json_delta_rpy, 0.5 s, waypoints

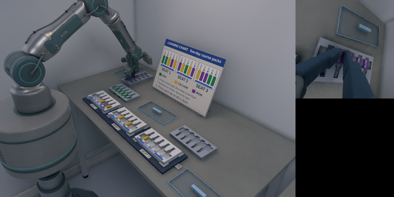R 698 94 30, 33 46 -83, 94 -13 30, 13. Base. Camera -257 -972 718, 61 60 -52, 69 -72 -1

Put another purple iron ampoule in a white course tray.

{"arm": {"position": {"x": 0.2, "y": 0.2, "z": -2.2}, "rotation": {"roll": -0.1, "pitch": -0.4, "yaw": 0.0}, "grip": 0.09}, "base": {"forward": 0.1, "left": 0.3, "turn_left": 0.0}}
